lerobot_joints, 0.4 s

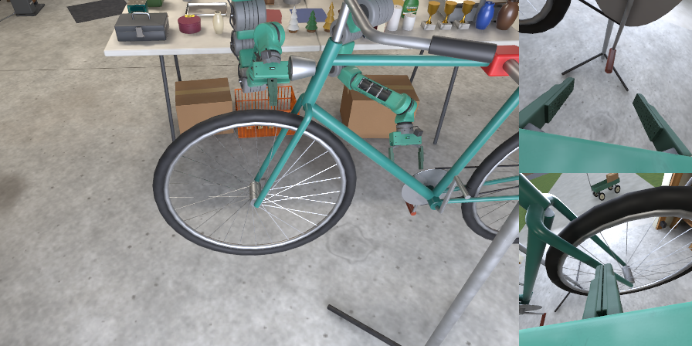R joints -10 -26 67 105 24 -105 38, 509 -182 1023, 86 0 -50, 0 -100 0, 0. L joints 32 -45 24 114 44 -66 -22, 374 365 625, 70 0 -72, 0 -100 0, 104. Torso joints 115. Base. Camera 1510 -285 1700, -73 4 -69, 6 100 0
{"right_j1.pos": -10.2, "right_j2.pos": -26.1, "right_j3.pos": 66.7, "right_j4.pos": 105.3, "right_j5.pos": 23.9, "right_j6.pos": -104.6, "right_j7.pos": 38.5, "right_grip.pos": 0, "left_j1.pos": 32.1, "left_j2.pos": -44.6, "left_j3.pos": 23.8, "left_j4.pos": 113.6, "left_j5.pos": 44.3, "left_j6.pos": -65.9, "left_j7.pos": -21.6, "left_grip.pos": 100, "t1.pos": 115.3, "forward.pos": 0.0, "left.pos": 0.0, "turn_left.pos": 0.0}

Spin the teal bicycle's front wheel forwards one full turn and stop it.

{"right_j1.pos": -9.6, "right_j2.pos": -15.0, "right_j3.pos": 62.8, "right_j4.pos": 94.8, "right_j5.pos": 18.1, "right_j6.pos": -92.0, "right_j7.pos": 33.4, "right_grip.pos": 0, "left_j1.pos": 32.2, "left_j2.pos": -44.6, "left_j3.pos": 23.8, "left_j4.pos": 113.6, "left_j5.pos": 44.4, "left_j6.pos": -66.0, "left_j7.pos": -21.7, "left_grip.pos": 100, "t1.pos": 115.3, "forward.pos": 0.0, "left.pos": -0.3, "turn_left.pos": 0.0}
